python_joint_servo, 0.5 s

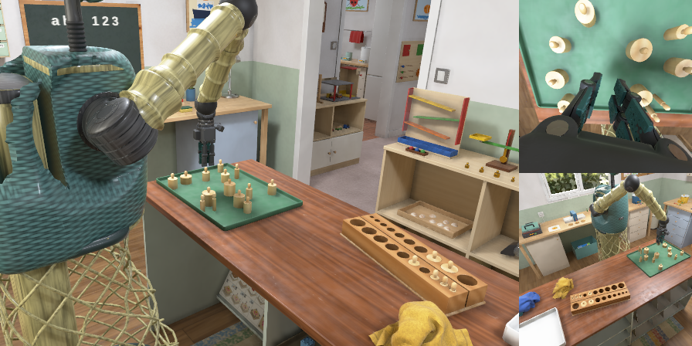R joints 126 -13 47 102 -49 -42 93, 553 240 144, -1 -1 -100, -21 -98 2, 24. Torso joints 696. Base. Camera -284 -1191 727, 57 74 -36, 80 -60 3
arm.servo_j([2.193, -0.221, 0.818, 1.787, -0.857, -0.732, 1.621])
arm.gripper.move(0.024)
torso.move(0.696)
base.move(0.000, 0.000, 0.000)

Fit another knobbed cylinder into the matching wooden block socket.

arm.servo_j([2.070, -0.317, 0.969, 1.606, -0.955, -0.891, 1.746])
torso.move(0.694)
